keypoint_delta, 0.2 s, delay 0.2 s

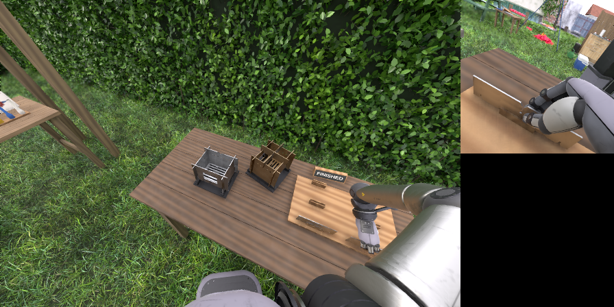R 505 635 115, 40 87 -29, -43 -11 -90, 0, tips 13 33 104, 20 44 105, 6 43 105, -8 34 53. Base. Camera 1496, 0 75 67, 100 0 0

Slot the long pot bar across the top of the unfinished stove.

R494477504501500499501500499t501511496i499494498m499494497r500500497 B500500500
